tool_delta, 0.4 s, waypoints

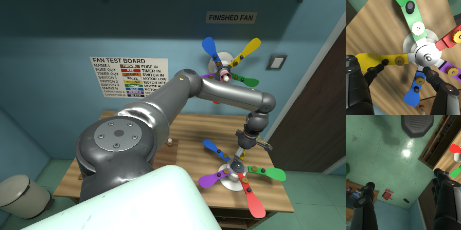R 538 331 -120, 0 100 0, -44 0 90, 126, tips 0 -75 145, 23 74 147, 0 74 147, -23 74 147. L 335 642 431, 6 100 7, -68 9 -73, 87, tips 0 54 145, 23 -99 132, 0 -51 147, -23 -98 133. Base. Head 64 42. Camera 790, 0 67 74, 100 0 0

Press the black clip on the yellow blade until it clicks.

R500500500500500500500 L500504510500500496501t500500500i500497497m500499500r500497498 B501500500 E498500
